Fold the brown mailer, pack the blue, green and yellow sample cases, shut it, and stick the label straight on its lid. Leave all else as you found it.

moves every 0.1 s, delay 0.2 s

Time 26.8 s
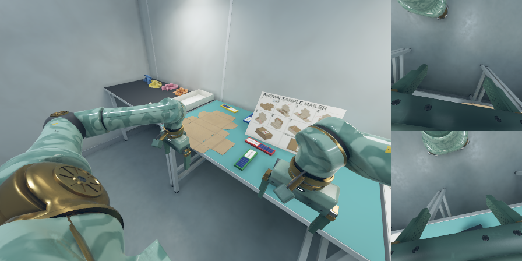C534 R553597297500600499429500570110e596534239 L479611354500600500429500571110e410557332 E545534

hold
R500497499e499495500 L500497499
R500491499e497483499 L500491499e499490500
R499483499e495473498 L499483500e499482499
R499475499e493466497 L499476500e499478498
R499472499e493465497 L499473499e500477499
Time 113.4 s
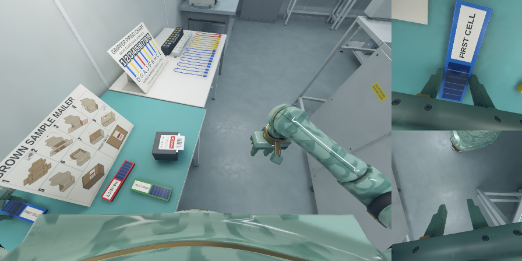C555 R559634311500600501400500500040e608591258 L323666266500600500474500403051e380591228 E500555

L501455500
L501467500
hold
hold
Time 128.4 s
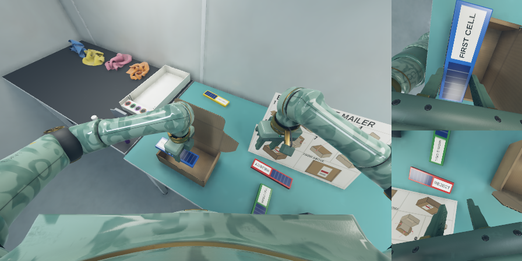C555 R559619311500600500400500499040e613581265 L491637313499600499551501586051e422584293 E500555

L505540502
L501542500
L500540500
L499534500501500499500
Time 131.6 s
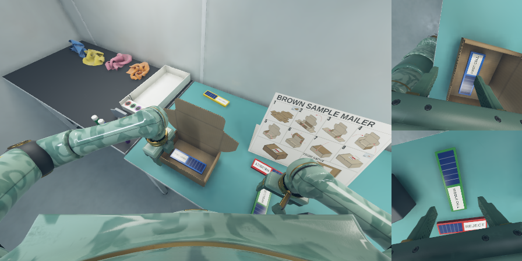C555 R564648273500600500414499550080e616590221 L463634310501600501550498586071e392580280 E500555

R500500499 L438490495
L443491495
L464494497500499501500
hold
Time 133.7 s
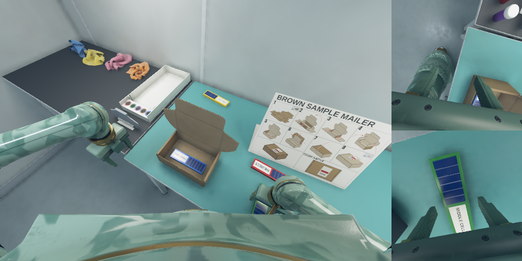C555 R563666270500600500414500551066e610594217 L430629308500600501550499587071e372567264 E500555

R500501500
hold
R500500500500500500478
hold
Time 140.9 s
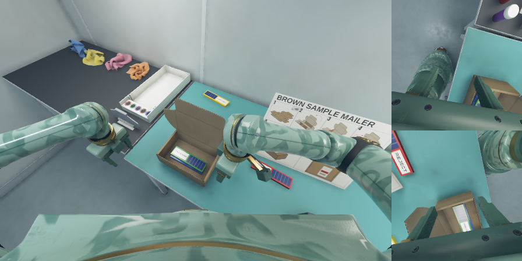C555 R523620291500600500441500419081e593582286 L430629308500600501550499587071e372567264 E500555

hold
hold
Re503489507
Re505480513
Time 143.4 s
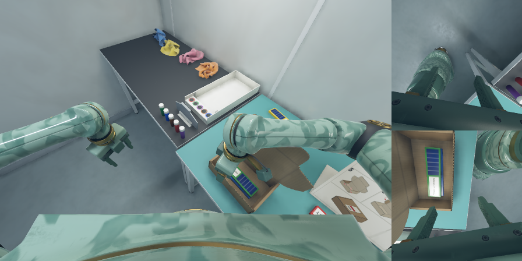C555 R523620291500600500441500419081e595573291 L430629308500600501550499587071e372567264 E500555

B519499533
B523499541
B526499548
B528499552
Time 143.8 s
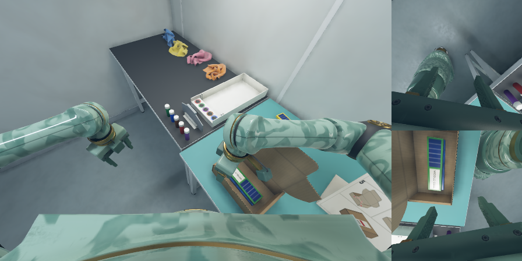C555 R523620291500600500441500419081e594573294 L430629308500600501550499587071e372567263 E500555

B529499554
B529499553
B527499549
B524499544
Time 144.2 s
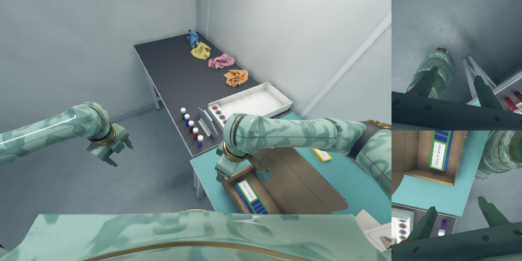C555 R523620291500600500441500419081e594573294 L430629308500600501550499587071e371567263 E500555

B521499538
B516499529
B510500518
hold
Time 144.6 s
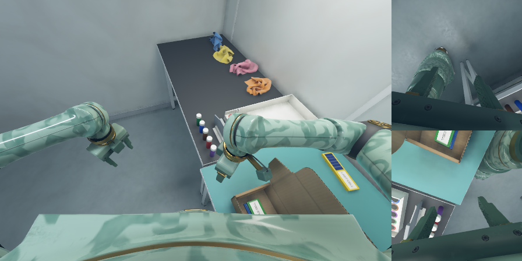C555 R523620291500600500441500419081e595573292 L430629308500600501550499587071e372567263 E500555

hold
hold
hold
hold
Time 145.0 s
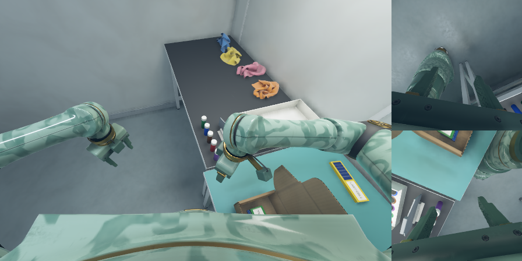C555 R523620291500600500441500419081e595573291 L430629308500600501550499587071e372567264 E500555

hold
hold
hold
R522500514500503500500
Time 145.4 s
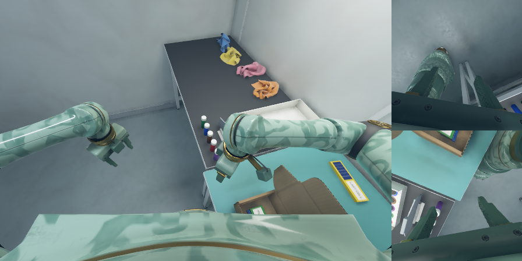C555 R523620291500600500441500419081e595573291 L430629308500600501550499587071e372567263 E500555

R544501529500507500500
R555501535500508500500
R555501534500508500500e537490470
R554500534500508499500e531491472
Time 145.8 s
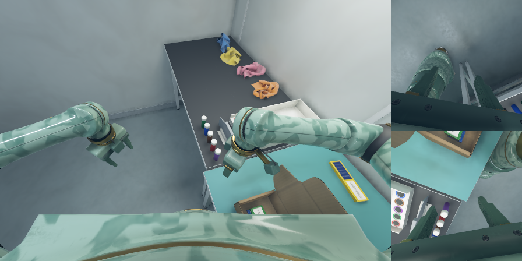C555 R534620299500600500436500423081e608569283 L430629308500600501550499587071e372567263 E500555

R553501534500509499500
R553501533501509499500
R555501530501509500500
R555503522501509500500
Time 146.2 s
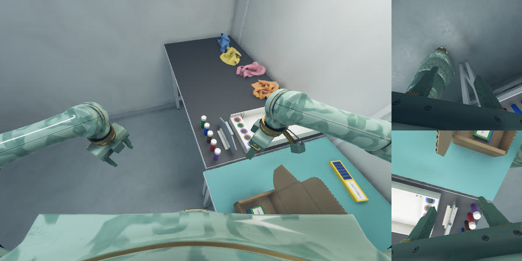C555 R557621313500600499427499432081e619565272 L430629308500600501550499587071e372567264 E500555

R556505515500509499500
R556506506500510499500
R558508498501510500500
R559510490501511500500
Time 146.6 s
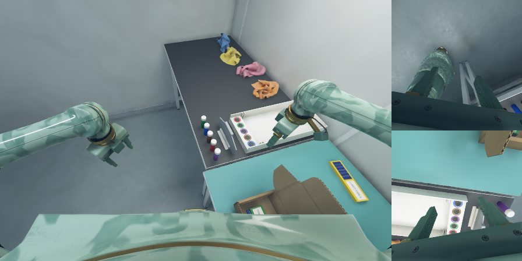C555 R580622322500600499419500442081e626561264 L430629308500600501550499587071e372567264 E500555

R559511484500511499500
R559511481500511499500
R558511481500511500500
R559511481500512500500
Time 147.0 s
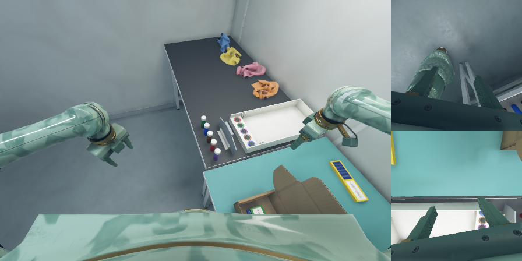C555 R605627318500600500410500456081e632554251 L430629308500600501550499587071e372567264 E500555

R559511481500512500500
R559511482501511500500
R558512482501511499500
R555514482500510499500
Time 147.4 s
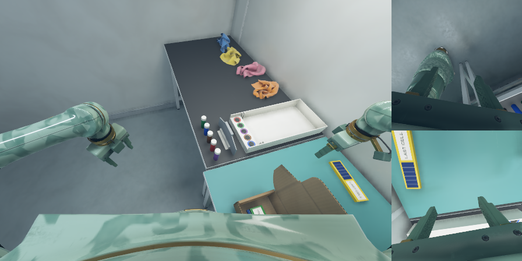C555 R630632310499600500404499472081e635547243 L430629308500600501550499587071e372567264 E500555

R551517483500509500500
R546522484500507500500
R541525485500505499500
R535529487
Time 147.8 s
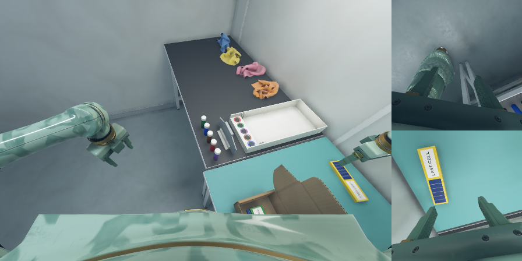C555 R653639303499600500401499486081e635549242 L430629308500600501550499587071e372567264 E500555

R529529488
R516519493
R505507497
hold
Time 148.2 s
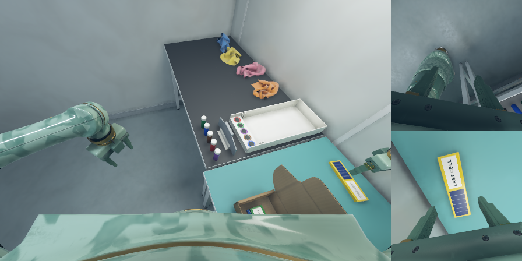C555 R668650297500600500401500489081e632558246 L430629308500600501550499587071e372567263 E500555

hold
hold
hold
R500500501
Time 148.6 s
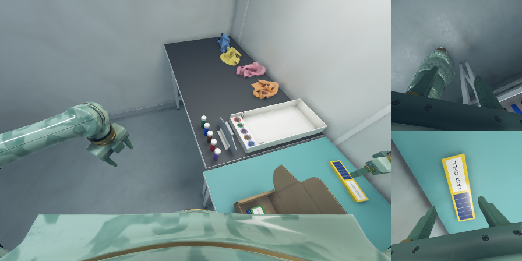C555 R668651297500600500401500489081e632558246 L430629308500600501550499587071e372567264 E500555

R500500502
hold
hold
hold
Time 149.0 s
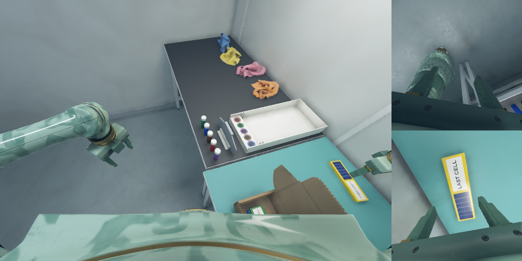C555 R668651297500600500401500489081e632558246 L430629308500600501550499587071e372567264 E500555

R495515499
R492531498
R492536498
R496531498500501500485
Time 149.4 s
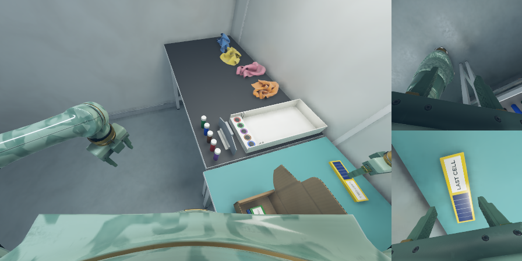C555 R666660297500600500401500489081e631562248 L430629308500600501550499587071e372567264 E500555

R499520499
R500511500500500500500
R500504500
hold
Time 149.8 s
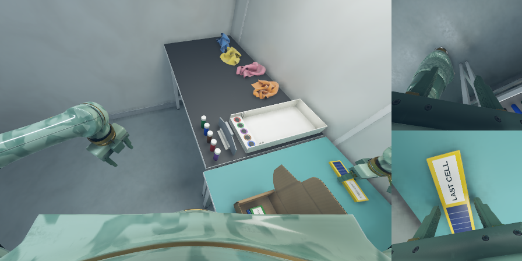C555 R665667297500600500401500490066e626570252 L430629308500600501550499587071e372567264 E500555

hold
R500500499500500500478
hold
hold
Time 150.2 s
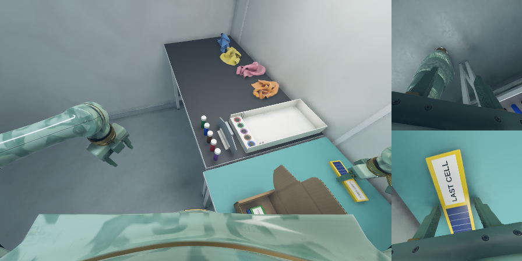C555 R665667297500600500401500489051e626570252 L430629308500600501550499587071e372567264 E500555

hold
R500498500500500500491
R500494500
R500485500
R500468500
R499455500
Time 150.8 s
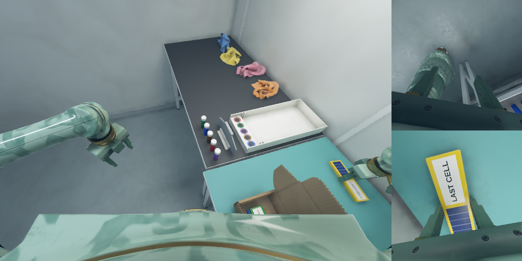C555 R665666297500600500401500489051e628568250 L430629308500600501550499587071e372567263 E500555

R499466499
R499487499
hold
hold
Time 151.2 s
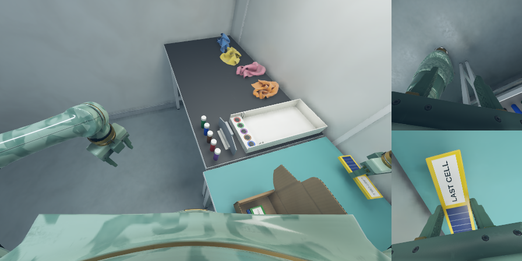C555 R665652297500600500401500489051e633558245 L430629308500600501550499587071e372567264 E500555

R484481506500499500500
R466463513500498500500
R455460517500495500500
R450468520500492500500
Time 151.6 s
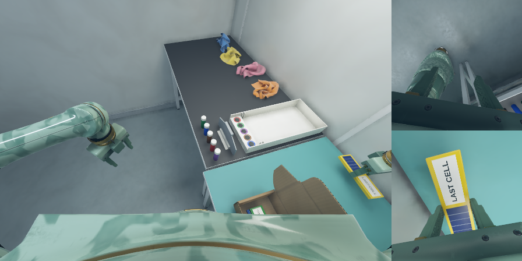C555 R658645299500600500401500488051e634551242 L430629308500600501550499587071e372567264 E500555

R448477523500490501500
R445482525500488501500
R442485526500486501500
R441486526500486500500
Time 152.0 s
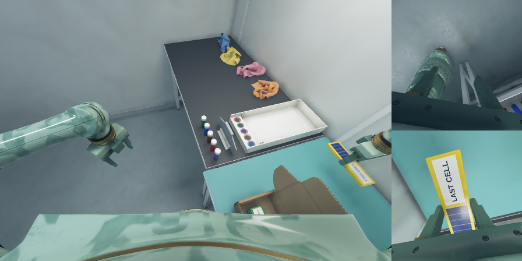C555 R640635307500600500403500477051e635548243 L430629308500600501550499587071e372567264 E500555

R441486526500486500500e492516524
R443486525500486500500e490515527
R443486525500486500500
R443487524500486500500
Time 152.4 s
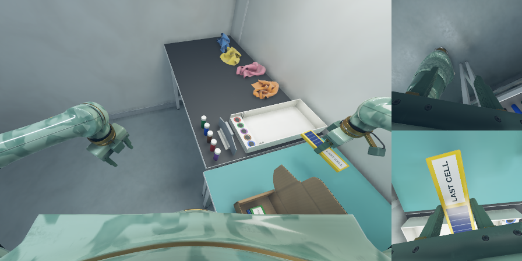C555 R616629318500600500410500457051e632555252 L430629308500600501550499587071e372567264 E500555

R442488522500487500500
R441489519500487501500
R441491512500488501500
R441493505500489500500
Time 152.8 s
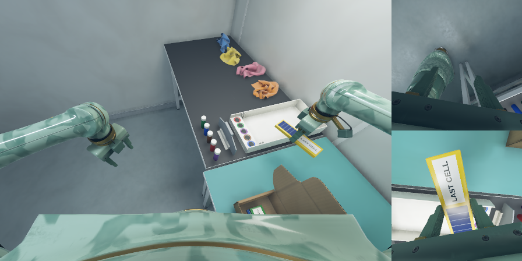C555 R588624329500600500422500438051e624562266 L430629308500600501550499587071e372567264 E500555

R440495498500491500500
R439497492500492501500
R439498487500491501500
R439499483500490501500
